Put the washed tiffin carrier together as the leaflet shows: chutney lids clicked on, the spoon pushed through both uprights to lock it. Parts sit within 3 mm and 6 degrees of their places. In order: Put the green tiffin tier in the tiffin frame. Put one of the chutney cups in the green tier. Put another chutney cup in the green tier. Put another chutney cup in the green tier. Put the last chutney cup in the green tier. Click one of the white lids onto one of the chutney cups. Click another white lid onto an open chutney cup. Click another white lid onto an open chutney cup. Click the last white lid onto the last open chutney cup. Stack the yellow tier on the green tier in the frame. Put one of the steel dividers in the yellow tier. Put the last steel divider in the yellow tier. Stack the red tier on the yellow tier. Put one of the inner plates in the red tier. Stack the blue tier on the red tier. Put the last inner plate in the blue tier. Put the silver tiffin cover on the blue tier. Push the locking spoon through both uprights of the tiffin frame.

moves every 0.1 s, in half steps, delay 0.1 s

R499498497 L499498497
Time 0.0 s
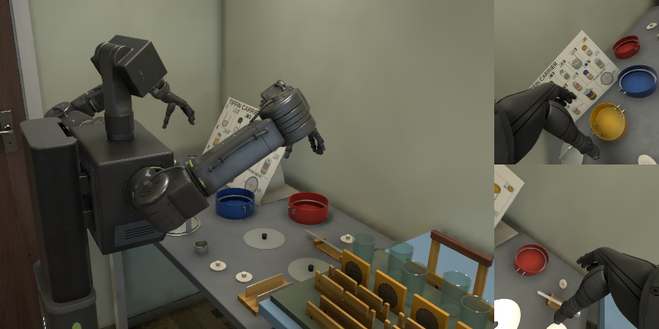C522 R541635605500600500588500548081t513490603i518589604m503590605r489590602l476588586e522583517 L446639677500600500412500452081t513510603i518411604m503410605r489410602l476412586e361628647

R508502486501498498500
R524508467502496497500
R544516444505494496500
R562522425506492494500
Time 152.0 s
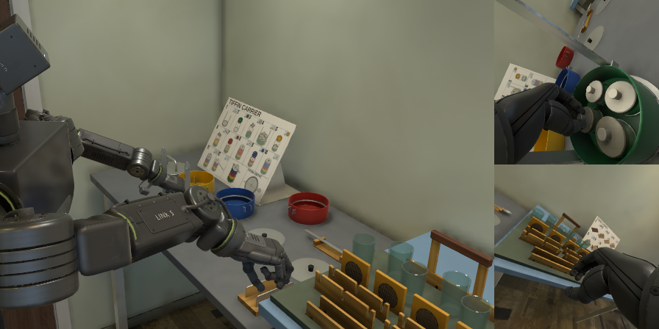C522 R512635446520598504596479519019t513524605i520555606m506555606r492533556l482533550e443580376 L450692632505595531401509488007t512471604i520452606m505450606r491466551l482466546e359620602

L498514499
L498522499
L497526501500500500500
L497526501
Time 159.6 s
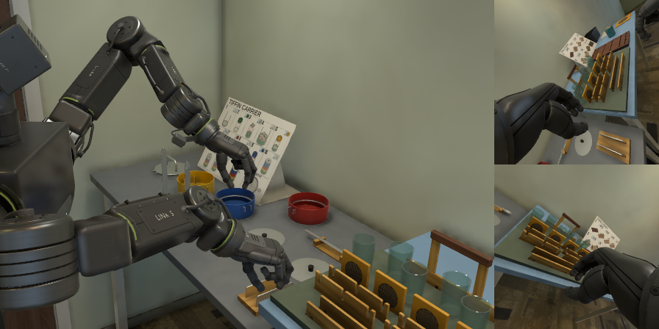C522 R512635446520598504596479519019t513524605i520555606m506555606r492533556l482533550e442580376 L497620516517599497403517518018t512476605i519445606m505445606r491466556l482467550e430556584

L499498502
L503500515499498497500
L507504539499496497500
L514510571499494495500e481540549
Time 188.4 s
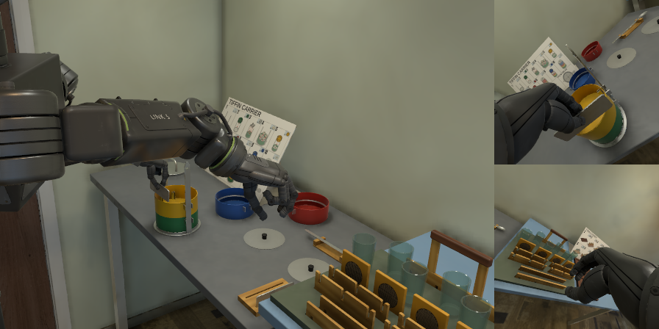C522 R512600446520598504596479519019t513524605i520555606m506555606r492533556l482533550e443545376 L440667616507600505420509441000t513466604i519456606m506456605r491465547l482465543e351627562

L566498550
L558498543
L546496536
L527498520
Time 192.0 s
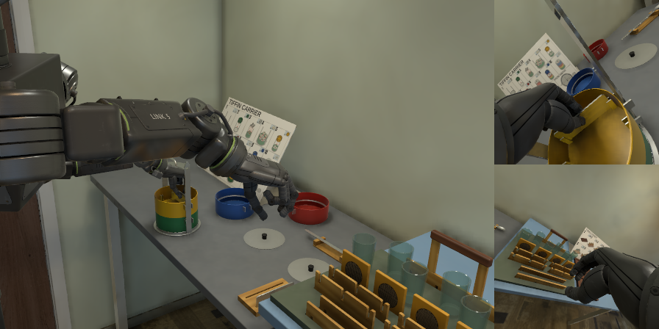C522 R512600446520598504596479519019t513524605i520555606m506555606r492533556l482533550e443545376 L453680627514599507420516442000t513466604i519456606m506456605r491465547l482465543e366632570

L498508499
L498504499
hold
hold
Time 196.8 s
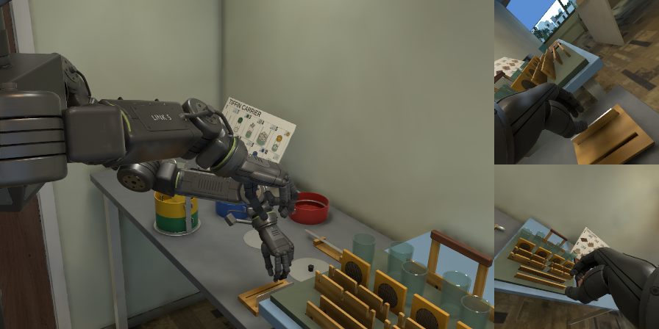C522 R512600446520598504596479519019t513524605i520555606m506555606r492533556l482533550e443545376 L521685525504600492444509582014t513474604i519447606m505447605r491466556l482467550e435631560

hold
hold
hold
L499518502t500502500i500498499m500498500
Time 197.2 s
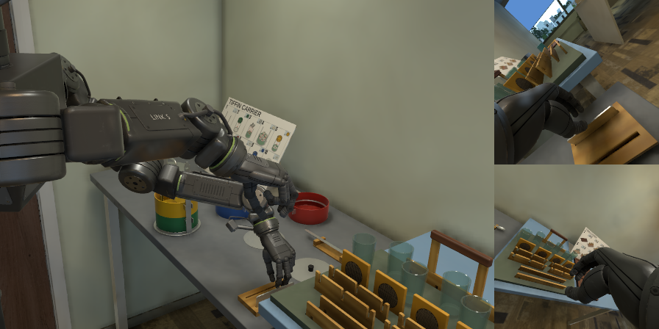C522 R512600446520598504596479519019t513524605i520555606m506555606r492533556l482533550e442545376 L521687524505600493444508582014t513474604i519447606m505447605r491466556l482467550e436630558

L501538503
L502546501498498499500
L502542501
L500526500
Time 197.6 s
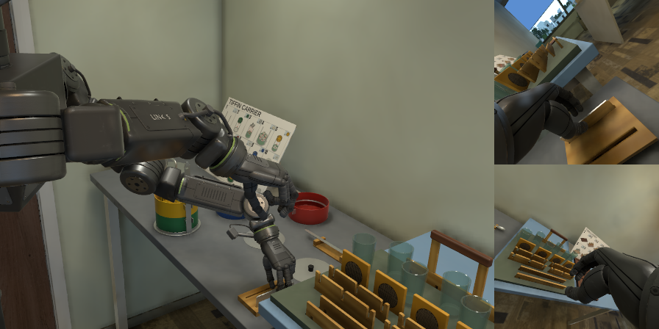C522 R512600446520598504596479519019t513524605i520555606m506555606r492533556l482533550e442545376 L522694525505600492444509582018t513476604i519445605m505445605r491466556l482467550e438630556

hold
hold
hold
hold
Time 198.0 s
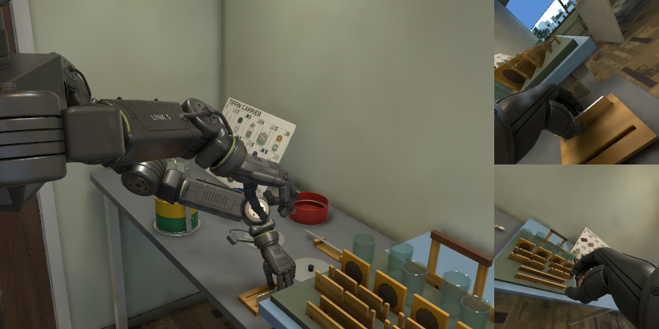C522 R512600446520598504596479519019t513524605i520555606m506555606r492533556l482533550e442545376 L522696525505600492443509582018t513476604i519445605m505445605r491466556l482467550e439630554

hold
Lt500495500i500503500m500505500
hold
Lt500495500
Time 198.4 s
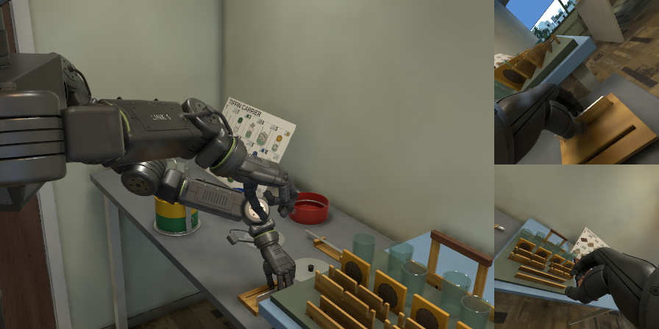C522 R512600446520598504596479519019t513524605i520555606m506555606r492533556l482533550e442545376 L522696525505600492443509582014t513474604i519446605m505447605r491466556l482467550e439630554

R497498501 Lt500496500i500503501m500505500
Lt500496500i500503501m500505500
Lt500496500i500504500m500505500
Lt500496500i500506500m500505500
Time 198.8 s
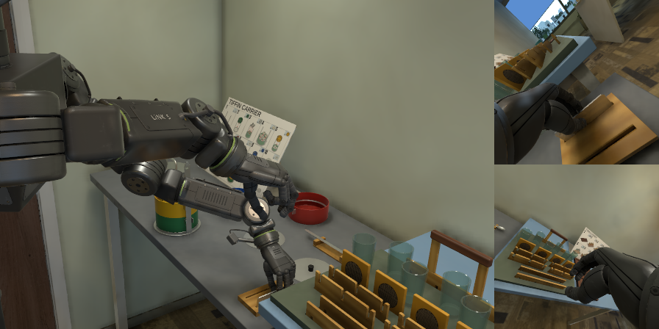C522 R512600446520598504596479519019t513524605i520555606m506555606r492533556l482533550e442545376 L522696525505600492443509582005t513469604i520450606m505453605r491466556l482467550e439630554

Lt500498500i500506500m500504500
Lt500501500i500506500m500500499
Lt500494498i500502499m500503498
Lt501485494i499505497m500506496r500500498l501500499
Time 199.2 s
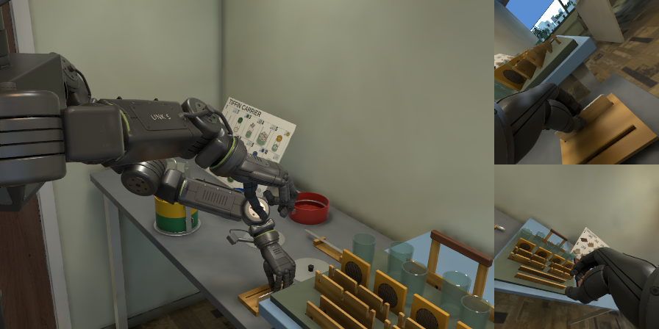C522 R512600446520598504596479519019t513524605i520555606m506555606r492533556l482533550e442545376 L522696525505600492443509582001t513469605i520456606m505455606r491466556l482467550e439630554

Lt502477490i498508495m499510495l501500498
L494482503t503477489i498509495m499511494r500500497
L485456510t503479490l501500498
L469444521500492500500r500500498l501500498
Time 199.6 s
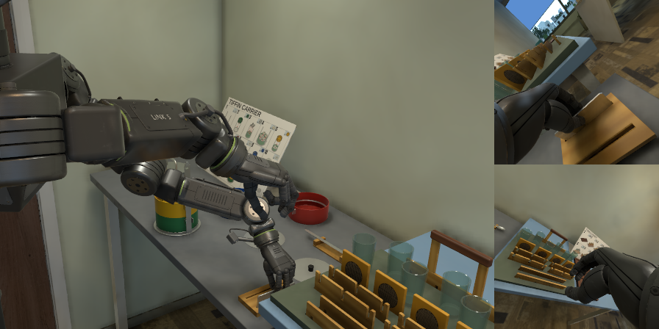C522 R512600446520598504596479519019t513524605i520555606m506555606r492533556l482533550e442545376 L522695525505600493443509582000t513465604i520455605m505455605r491466553l482467548e438630554

L452452535500480500500t502480491r500500498
L431466550500466500500i497510496r500500498l500500498
L414474566499458502500
L400476574499454502500r500500498l500500498
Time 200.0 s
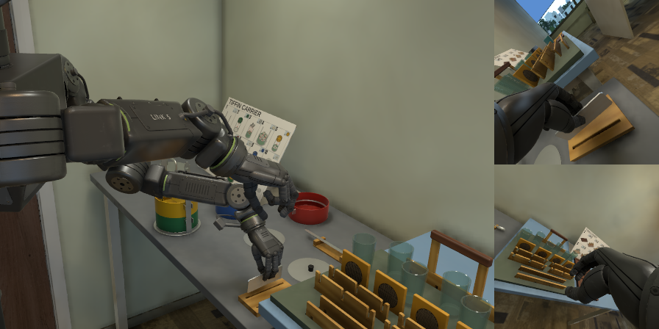C522 R512600446520598504596479519019t513524605i520555606m506555606r492533556l482533550e442545375 L513687531506600494433509574000t513466604i520455605m506456605r492467551l482467546e427634564

L394476580499452502500
L393478581500452500500e363500541
L393478581500452500500t502479491r500499498l500499499e365496526
L393480581500452500500
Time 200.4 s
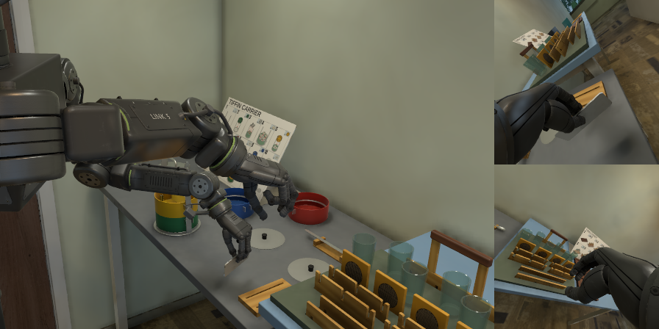C522 R512600446520598504596479519019t513524605i520555606m506555606r492533556l482533550e443545376 L495683545508600496415509552000t513466604i520455605m506456605r492467549l482467544e403635574

L393480581500452500500
L393480581499452502500
L393478581499452502500
L393478581502450501500
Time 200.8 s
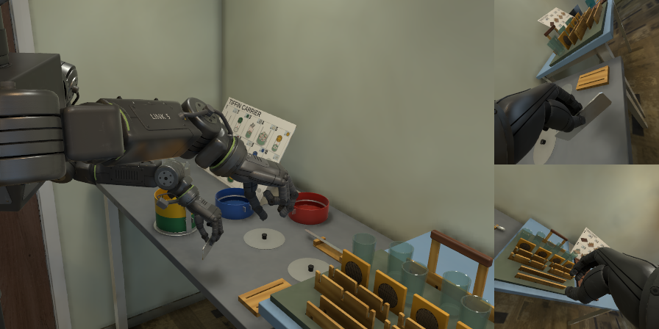C522 R512600446520598504596479519019t513524605i520555606m506555606r492533556l482533550e443545376 L477679559509600497404509525000t513465604i520455605m506456605r492466548l482466543e380633576

L393480581502450501500
L393480581502450501500e395476446
L393480581502452501500e402472441
L393480581502452501500
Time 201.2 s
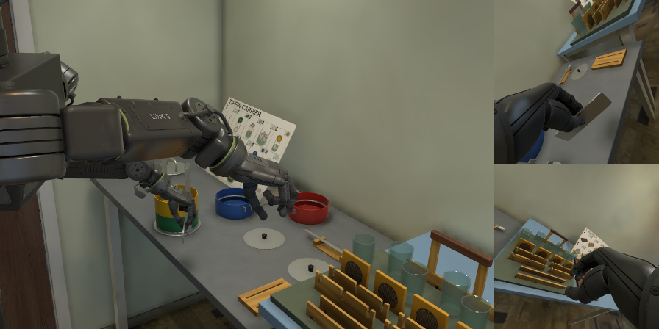C522 R512600446520598504596479519019t513524605i520555606m506555606r492533556l482533550e443545376 L459675573510600499401510496000t513465604i520455605m506456605r492466548l482466543e360628570

L390480582501450503500
L390480582501450503500
L391480580502450501500
L400482576502450501500
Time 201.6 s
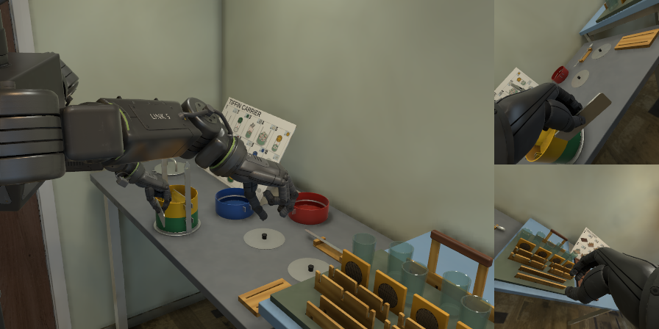C522 R512600446520598504596479519019t513524605i520555606m506555606r492533556l482533550e443545376 L441672587509600502406509467000t513465604i520455605m506456605r492466548l482466543e345622560

L417484568502450501500
L447486568502458501500
L477488577502472501500
L510492582
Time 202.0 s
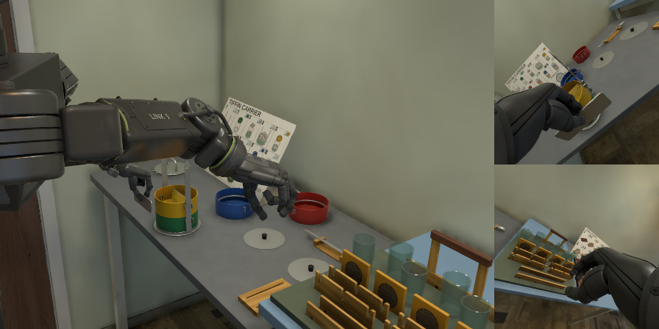C522 R512600446520598504596479519019t513524605i520555606m506555606r492533556l482533550e443545376 L428669600508600505418509443000t513465604i520455605m506456605r492466548l482466543e339620551

L539496576
L559498566500498500500
L568496558
L565496551
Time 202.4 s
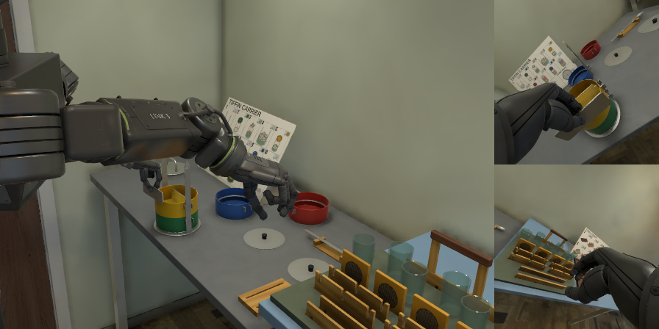C522 R512600446520598504596479519019t513524605i520555606m506555606r492533556l482533550e443545376 L435668613507600505420509440000t513465604i520455605m506456605r492466548l482466543e345622561

L558496543t503479490i498509496m498511494r500499499l500499499
L540498530
L520498516
hold
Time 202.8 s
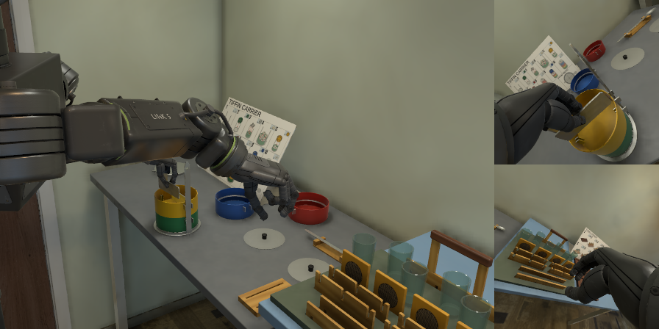C522 R512600446520598504596479519019t513524605i520555606m506555606r492533556l482533550e443545376 L445668620507600505420509440000t514465604i520455605m507456605r492465547l482465543e355626570

hold
hold
hold
hold
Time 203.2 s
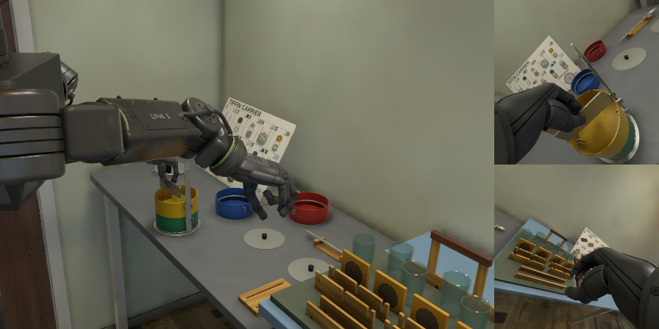C522 R512600446520598504596479519019t513524605i520555606m506555606r492533556l482533550e443545376 L445668620507600505420509440000t514465604i520455605m507456605r492465547l482465543e356626571

L498510499503504499500
L497522498504508500500
L497528498507508500500m497512494r499499500
L497524498507508500500
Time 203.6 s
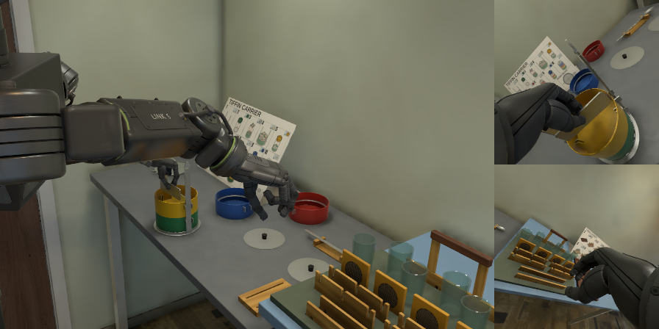C522 R512600446520598504596479519019t513524605i520555606m506555606r492533556l482533550e443545376 L445670620507600507419510443000t514465604i520455605m507456605r492465547l482465543e356626570

L497520498
L497518498m501509495
Lm502507496
L498506499
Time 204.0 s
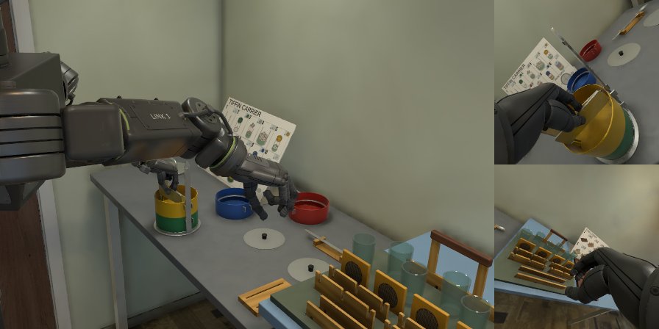C522 R512600446520598504596479519019t513524605i520555606m506555606r492533556l482533550e443545376 L445674620508599509417511445000t514465604i520454605m503457605r491464547l482465543e356626569

Lm500509495
hold
hold
L498498499500508500500
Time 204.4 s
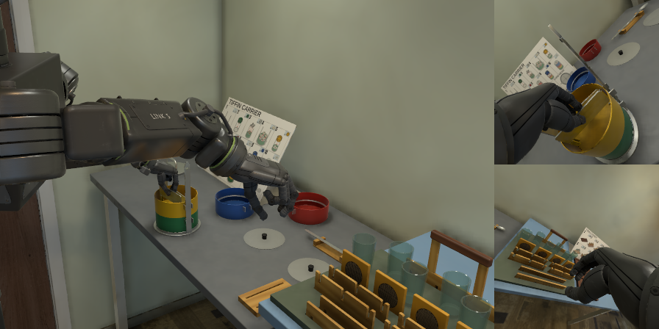C522 R512600446520598504596479519019t513524605i520555606m506555606r492533556l482533550e443545376 L445675620508599509417511445000t514465604i520454605m503456605r491464547l482465543e356626569

L497496501499516502500
hold
L497498501500508500500t501480490
L497498498
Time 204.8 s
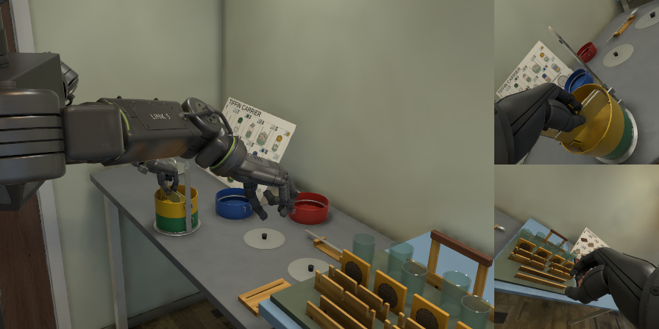C522 R512600446520598504596479519019t513524605i520555606m506555606r492533556l482533550e443545376 L445675621507599508414510451000t514465604i520454605m503456605r491464547l482465543e355624572

hold
hold
hold
hold
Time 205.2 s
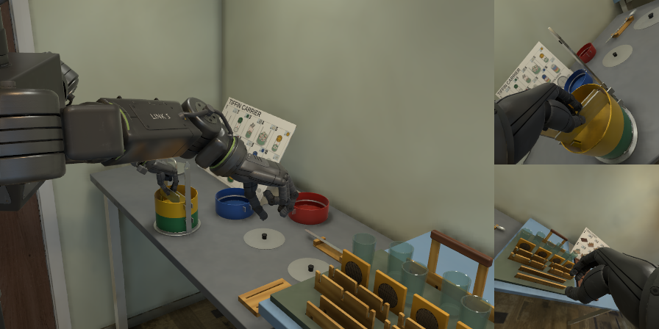C522 R512600446520598504596479519019t513524605i520555606m506555606r492533556l482533550e443545376 L445675620508599508413511452000t514465604i520454605m503456605r491464547l482465543e355623573

L500500500498502499500
L500502500497502498500t500480491i497511496
L498504499
L498506499
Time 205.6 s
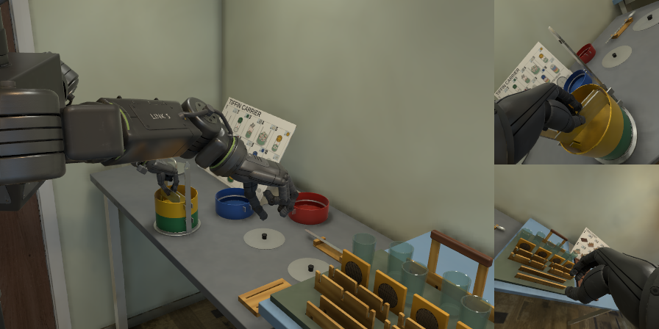C522 R512600446520598504596479519019t513524605i520555606m506555606r492533556l482533550e443545376 L445675620509599507413511452000t513465604i520454606m503456605r491464547l482465543e355623573

L498506499
L498506499
hold
hold
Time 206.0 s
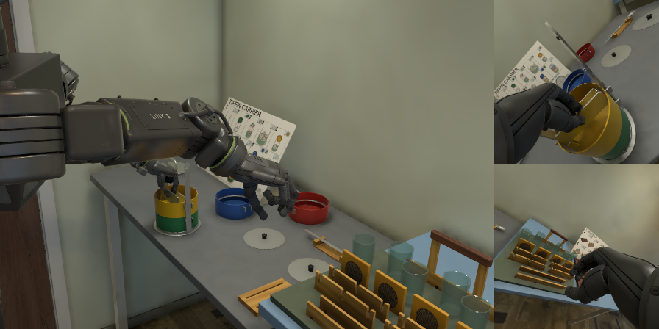C522 R512600446520598504596479519019t513524605i520555606m506555606r492533556l482533550e443545376 L445676620509599507413511452000t513465604i520455606m503456605r491464547l482465543e355623573

hold
L498504499499500497500
L498510499499500495500
L497516498
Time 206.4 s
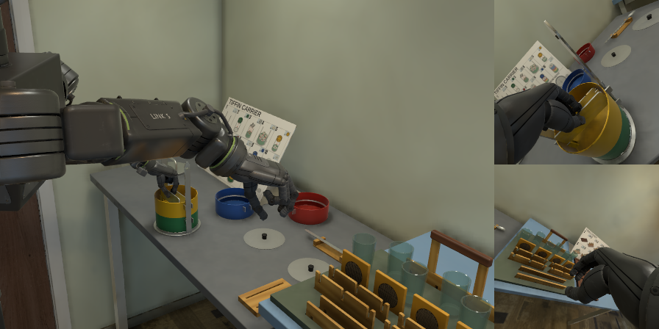C522 R512600446520598504596479519019t513524605i520555606m506555606r492533556l482533550e443545376 L445677620509599506413511452000t513465604i520455606m503456605r491464547l482465543e355623573

L496520500t499480491i498511495m501510495
L496518500
L497516501
L498512499
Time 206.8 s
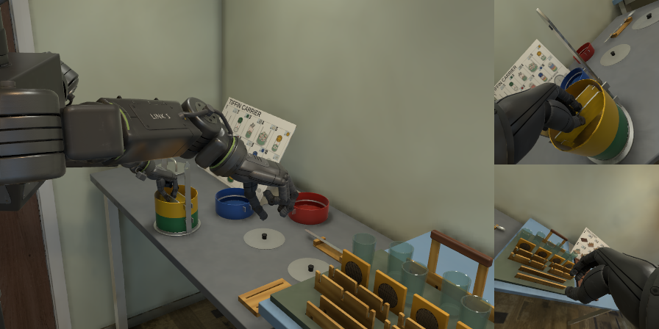C522 R512600446520598504596479519019t513524605i520555606m506555606r492533556l482533550e443545376 L445680620511599506413513452000t513466604i520455605m503457605r491464547l482465543e355624573

L498510499
hold
hold
hold
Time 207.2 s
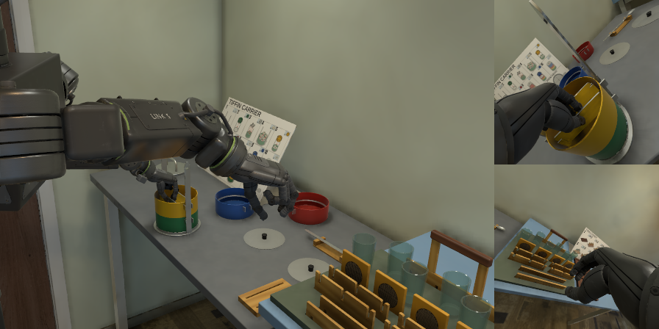C522 R512600446520598504596479519019t513524605i520555606m506555606r492533556l482533550e443545376 L445682620511599506413513452000t513466604i520455605m503457605r491464547l482465543e356624572

hold
hold
Lt499489496i498506498m501505498
Lt500499500i500501500m500501500
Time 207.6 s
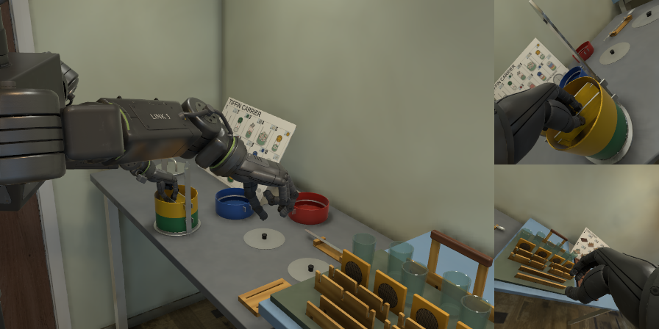C522 R512600446520598504596479519019t513524605i520555606m506555606r492533556l482533550e443545376 L445682620511599506413513452000t513466604i520455605m503457605r491464547l482465543e356624572

Lt500501500i500499500m500499500
Lt500501500i500498500m499498500
Lt500502499i500498499m499498499
L498500499t500503500i500497500m499497500
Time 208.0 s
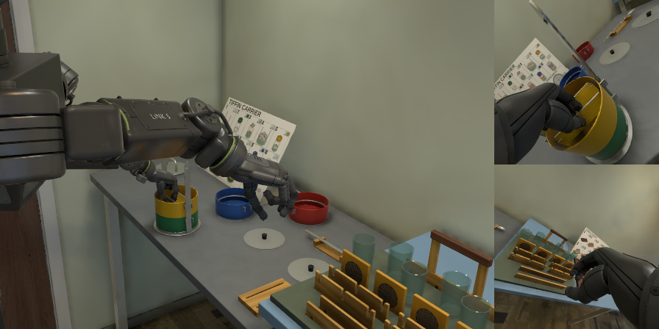C522 R512600446520598504596479519019t513524605i520555606m506555606r492533556l482533550e443545376 L445682620511599506413512452002t513468605i520453606m503455606r491464547l482465543e356624572

Lt500507500i500494500m500493500r500500501l500501503
Lt500505500i500495500m501494500r500502505
Lm502495500r500501504l501502505
Lm502498500l500500503
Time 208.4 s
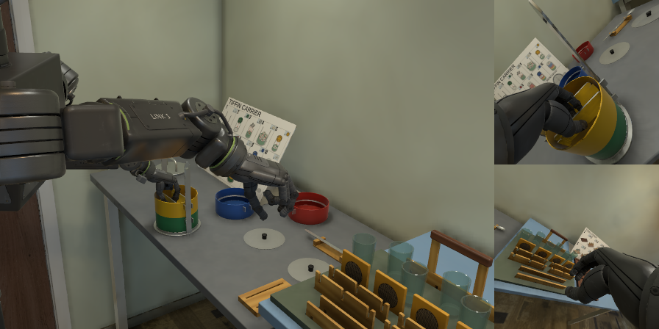C522 R512600446520598504596479519019t513524605i520555606m506555606r492533556l482533550e443545376 L445682620511599506413512452013t513473604i520448605m503449605r491465550l481466545e356624572

L498484499r500500502l500500502
L497458498l500500501
L482440487r500500502l500500501
L458438469l501500501
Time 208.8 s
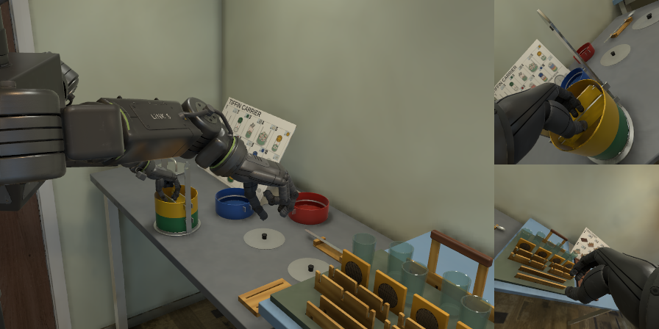C522 R512600446520598504596479519019t513524605i520555606m506555606r492533556l482533550e443545376 L445678620511599506413513452014t513474604i520447605m505447605r491466553l481466548e355624573

L435456444500498500500r500500502l501500501
L426478420
L455496409501490498500l500500501
L508508410501476498500e511558393
